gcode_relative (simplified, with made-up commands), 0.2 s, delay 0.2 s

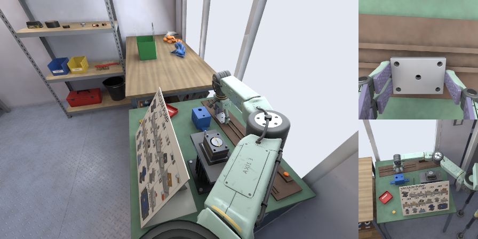R 881 -246 30, 6 -21 -98, -93 -36 2, 74. Base. Head 0 42. Camera 240 0 586, 74 0 -67, 0 -100 0

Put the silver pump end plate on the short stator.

G91 G1 X-1.2 Y0.0 Z13.8 A0.0 B0.0 C0.0 S63.9
